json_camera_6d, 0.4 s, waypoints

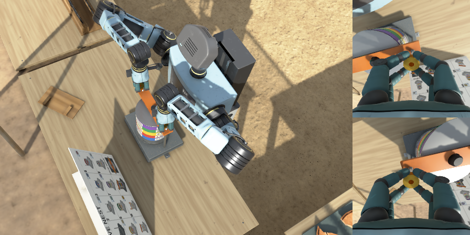R -152 -132 1397, -8 46 88, 30 86 -42, 4, tips 19 -10 129, 19 11 130, -19 11 130, -19 -11 130. L -50 27 1322, -8 46 89, 24 87 -43, 5, tips 19 11 129, 19 -11 129, -19 -11 129, -19 11 130. Base. Camera 1458, 8 -46 -88
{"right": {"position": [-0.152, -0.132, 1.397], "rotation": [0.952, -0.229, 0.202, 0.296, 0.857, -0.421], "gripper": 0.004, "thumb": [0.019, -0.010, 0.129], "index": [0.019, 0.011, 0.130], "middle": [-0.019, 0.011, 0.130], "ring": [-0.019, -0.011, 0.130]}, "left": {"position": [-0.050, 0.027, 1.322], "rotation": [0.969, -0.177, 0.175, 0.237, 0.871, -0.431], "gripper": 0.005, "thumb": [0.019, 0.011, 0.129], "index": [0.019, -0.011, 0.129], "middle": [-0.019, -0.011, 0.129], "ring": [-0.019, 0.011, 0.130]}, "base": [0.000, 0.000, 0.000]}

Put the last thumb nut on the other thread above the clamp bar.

{"right": {"position": [-0.142, -0.132, 1.407], "rotation": [0.962, -0.200, 0.186, 0.262, 0.865, -0.428], "gripper": 0.000, "thumb": [0.018, 0.000, 0.125], "index": [0.021, -0.007, 0.121], "middle": [-0.017, -0.007, 0.121], "ring": [-0.017, 0.008, 0.121]}, "left": {"position": [-0.039, 0.031, 1.331], "rotation": [0.942, -0.259, 0.213, 0.327, 0.850, -0.412], "gripper": 0.000, "thumb": [0.017, 0.001, 0.124], "index": [0.024, 0.006, 0.120], "middle": [-0.013, 0.004, 0.122], "ring": [-0.014, -0.007, 0.121]}, "base": [0.000, 0.000, 0.000]}
